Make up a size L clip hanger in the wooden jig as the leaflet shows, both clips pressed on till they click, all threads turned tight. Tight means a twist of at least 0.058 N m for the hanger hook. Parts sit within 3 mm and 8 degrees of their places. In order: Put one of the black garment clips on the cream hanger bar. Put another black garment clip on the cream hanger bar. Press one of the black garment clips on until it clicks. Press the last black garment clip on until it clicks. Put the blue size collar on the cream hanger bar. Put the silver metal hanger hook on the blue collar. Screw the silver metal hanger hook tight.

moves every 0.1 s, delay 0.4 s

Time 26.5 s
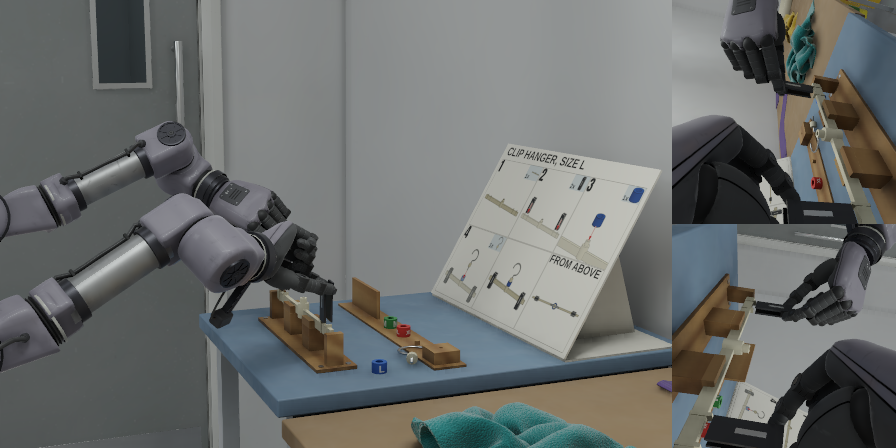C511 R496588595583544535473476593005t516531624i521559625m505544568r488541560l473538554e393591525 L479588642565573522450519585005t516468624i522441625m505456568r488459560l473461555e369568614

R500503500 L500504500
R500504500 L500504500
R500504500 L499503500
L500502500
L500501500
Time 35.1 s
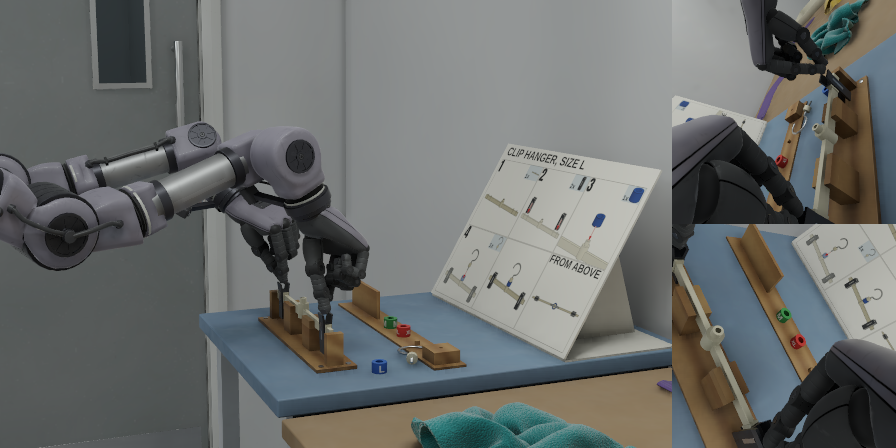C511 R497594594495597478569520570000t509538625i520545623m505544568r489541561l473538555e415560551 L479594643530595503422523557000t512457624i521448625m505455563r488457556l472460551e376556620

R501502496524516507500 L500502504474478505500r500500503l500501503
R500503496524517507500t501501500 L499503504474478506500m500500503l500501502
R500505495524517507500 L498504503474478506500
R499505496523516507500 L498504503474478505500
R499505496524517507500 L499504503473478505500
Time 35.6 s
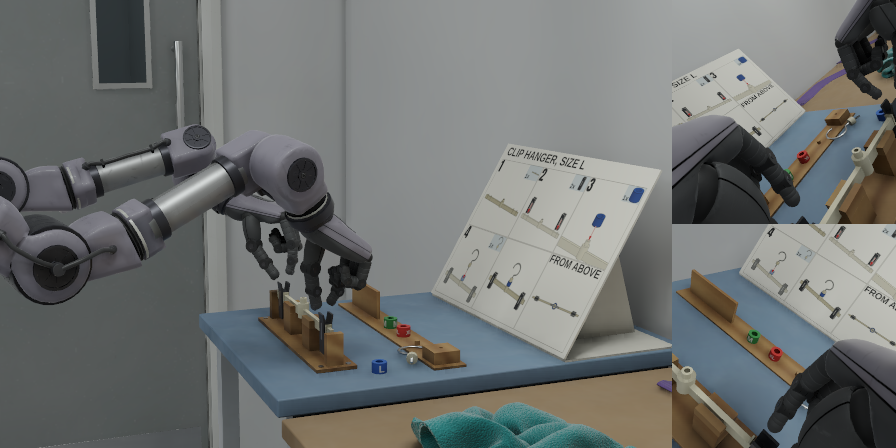C511 R497593594483596522585503552008t514529625i522561625m505544574r489540566l473538559e414572539 L479594644527592470406531510006t515468624i522438625m505456572r489460564l473462558e373560622

R499506497524517506500l500500501 L498505502474478505500
R499508497522515506500 L498507502476479505500
R499515498515510504500 L499514501483485504500
R500519499 L500519500491493502500
R500514501 L501514501
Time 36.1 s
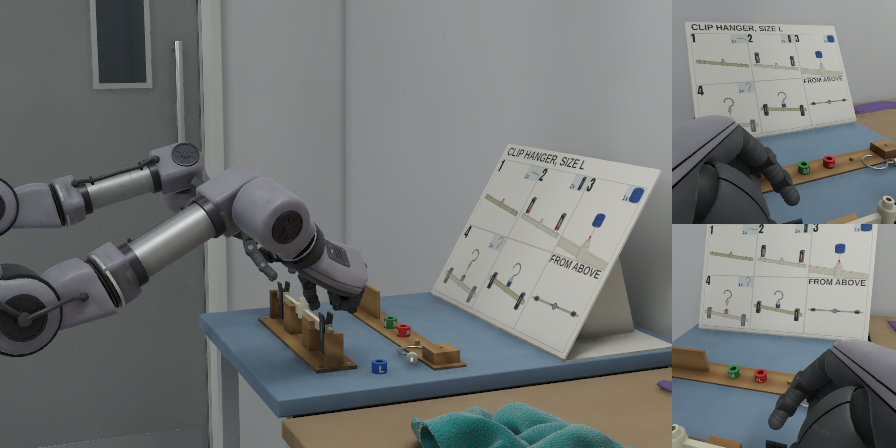C511 R497594594484578561596499526008t515530625i522562625m505544574r489540566l473538559e408581529 L478594644535575444408517465007t515469624i522438625m505456574r489460566l473463559e369565621

R500505501500500500500 L500506501
R500501500
hold
hold
hold
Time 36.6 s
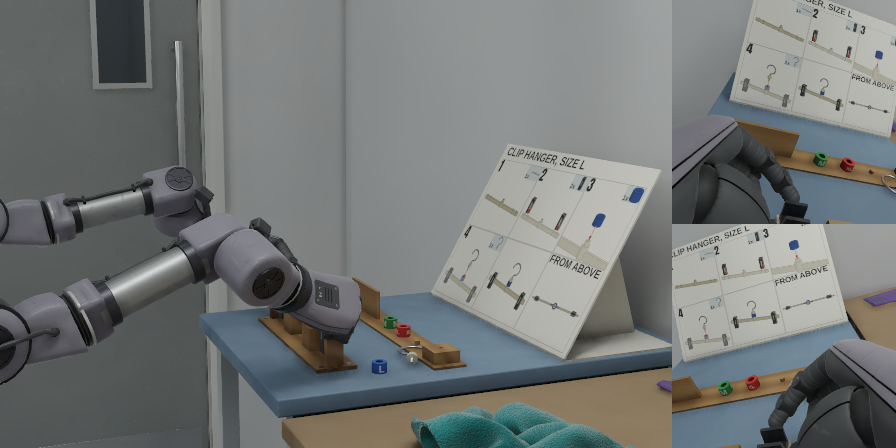C511 R497600594491562578599500512008t515530625i522562625m505544574r489540566l473538560e402587524 L478601644545561435418500443007t515469624i522438625m505456574r489460566l473463559e367569620

Rt500504500i500498500 Lt501498500i500503500
Rt500506500i500496500 Lt501496500i500504500
Li499504500
Rt500501500i500499500 Lt500501500i500501500
Rt501504499i500497499m500500499r500500499l500500499 Lt500498499i500503498m500500499r500500499l500500499
Rm500500497r500500498l500500498 Lm500500497r500499498l500500498
R501500500t500505499i499496499r500500497l500500497 L501500500t501496499i500503499r500500497
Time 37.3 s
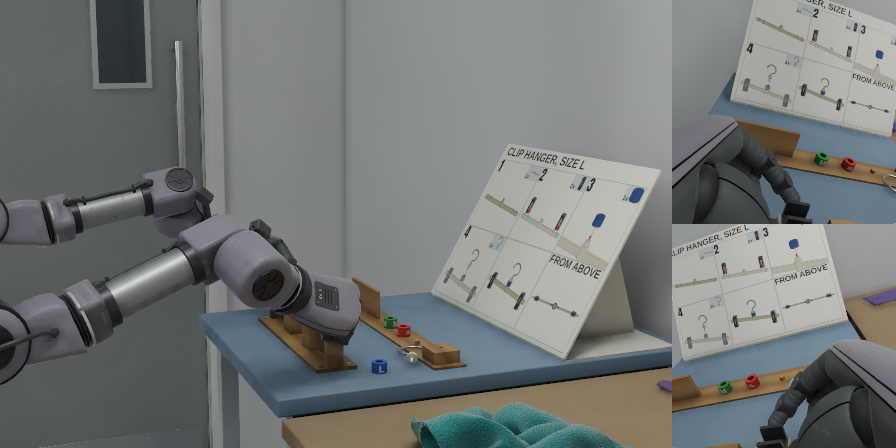C511 R497600594491562578599500512004t515533625i522560625m505544574r489540566l473538560e402587524 L478601644544562435418500443004t515468624i522440626m505456574r489460566l473463559e367570620

R504500501m500500497 L504500501m500500497r500500497l500499498
R505499502r500501498l500500498 L505499502r500500498
R503498501 L503498502t500497500
R502498501 L501498500m500500499l500500499
R501498501 L501497500
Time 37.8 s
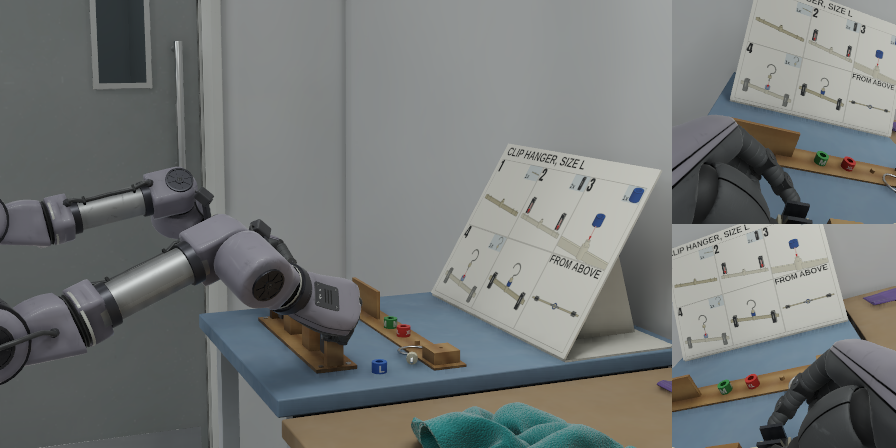C511 R497600594491562578599500512003t515534625i522560626m505544571r489540563l473538557e402587524 L478601644544562435418500443004t515467624i522441625m505456571r489460563l473462557e367569620

R500497500 L500498500
R498497499 L498498499
R498498499 L497498499
R499498500 L498498499
R500497500 L500498500
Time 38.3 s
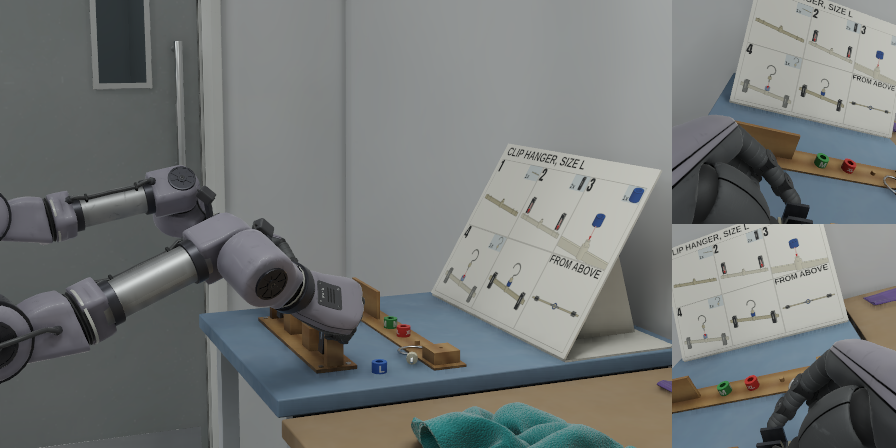C511 R498600594491562578599500512003t514533625i521559626m505544570r489541562l473538556e403586524 L479600644544562435417500444004t515468625i521441625m505456569r489460562l473462556e367568620

R500498500t502506498m500500499
hold
hold
hold
R500502500 L500502500
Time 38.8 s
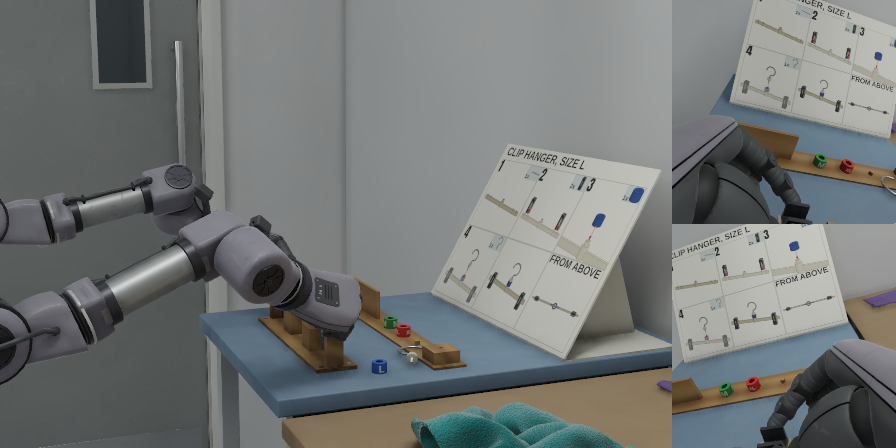C511 R497599594491562578599500511003t514534625i522559626m505544570r489541562l473538556e402587524 L478599644544562435418500443004t515467624i521441625m505456569r489460562l473462556e367570619

R500505500 L500504500
R500505500 L500504500
R500503500 L500502500
Lt502496499
hold
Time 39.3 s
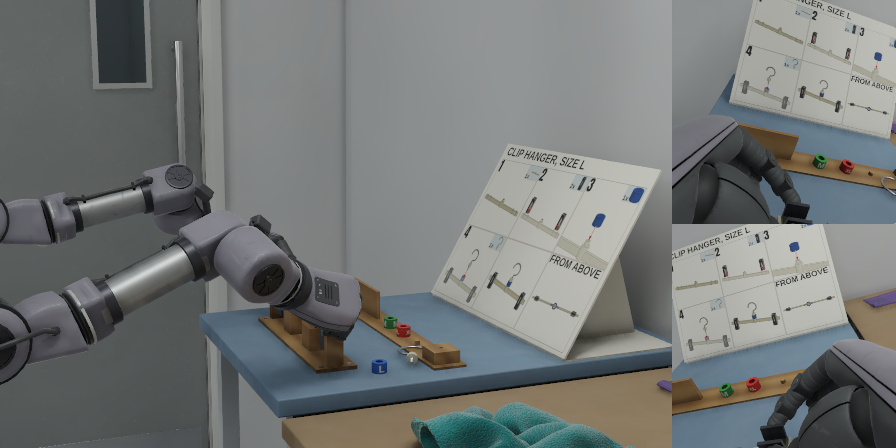C511 R497599594491562578599500512002t515534625i522560626m505544569r489541562l473538556e402587524 L478600644544562435417500444004t515467624i521441625m505456569r489460562l473462556e367569619

hold
Rt501502499i500498499 Lt500498500i500501500
Rt500499500i500499500 Lt499500500i500501500
Ri500501500 Lt500501500i500500499
Lt500501500i500499500
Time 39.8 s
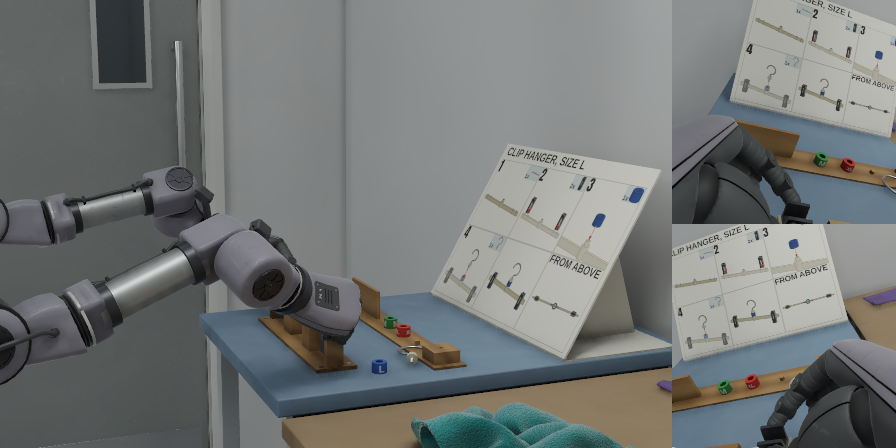C511 R497600594491562578599500512002t515535625i522560626m505544569r489541562l473538556e402587524 L478600644544562435418500443003t515467624i521441625m505456569r489460562l473462556e367570619

Rt500499500i500501500 Lt500501500
Ri500502500 Lt500502500i500498500
Rt500497500i500503500
Rt500497500i500502500m500500502r500500501l500500501 Lm500500502r500500502l500500502
Rm500500503r500499503l500500502 Li500499501m500500503r500500503l500501503
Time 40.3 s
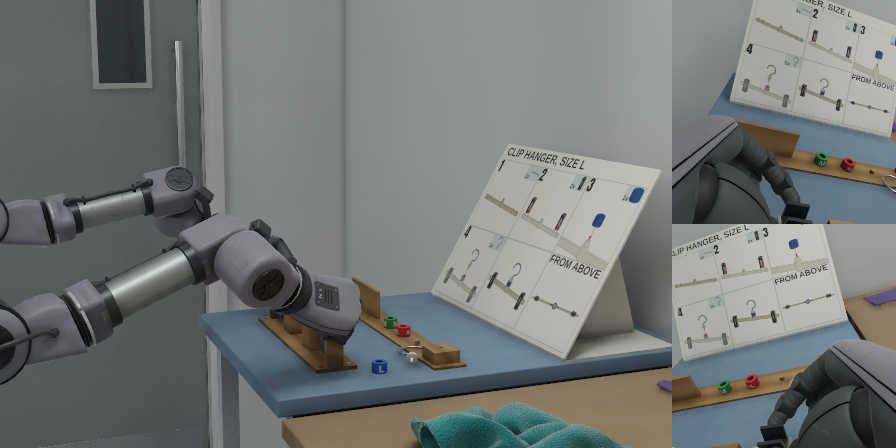C511 R497600594491562578599500512005t515533625i522561626m505544569r489541562l473538556e402587524 L478600644544562435418500443006t514468625i522439625m505456569r489460562l473462556e367570619

Rm500500504l500500503 Lm500500504r500500503
R499494499500499500500m500500503r500499502 L498494503501501500500i500499500l500500502
R498482497499497500500m500500502r500500501 L495481507504503500500r500500501l500500501
R493477504496492498500r500500501 L492475510510509499500m500500501
R485482519492484496500 L492480508518517499500
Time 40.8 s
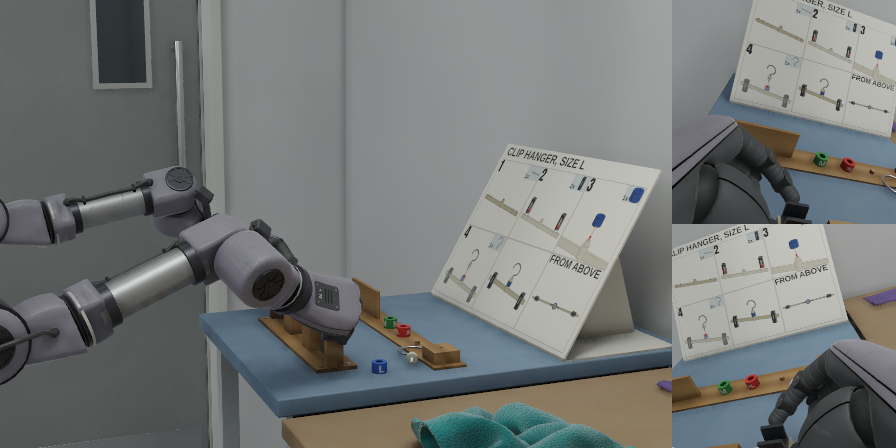C511 R497600594491562578599500512009t514530625i522564626m505543572r489540564l473538558e402587524 L478600644544562435418500443008t514470625i522437626m505456572r489460565l473463558e367570619

R478488532490478495500 L491486506523523499500r500500501
R475491536489476496500 L490489505525524499500
R474493535488476495500 L490490504526524498500
R474494535488476495500 L490492503525524498500
R474495535489476495500 L489493503525524499500
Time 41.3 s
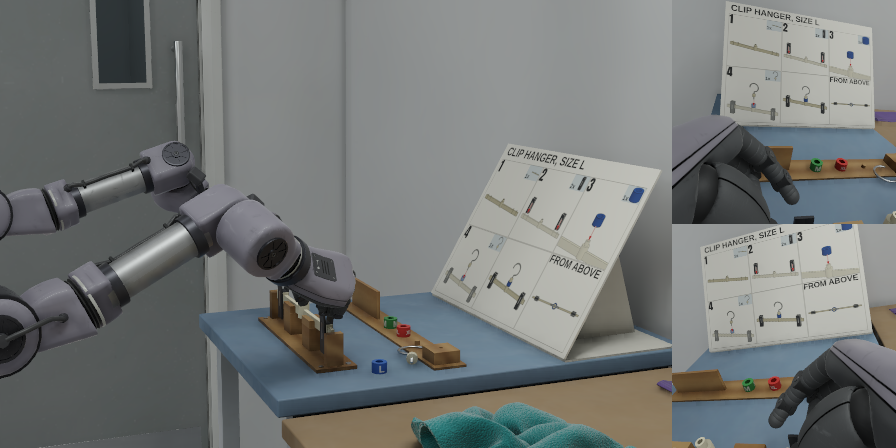C511 R492593598481568571596498527009t514530625i522564626m505543574r489540566l473538559e404585526 L475592647534573441409510459009t514470625i522437625m505456574r489460566l473462559e367568622

R474495536489476495500 L489493504525524499500
R476496532489478496500 L490494503525524499500
R480496526491482496500 L489495503525524499500
R486497517494488497500 L491496502519518499500
R493499508497494499500 L495498500510509500500
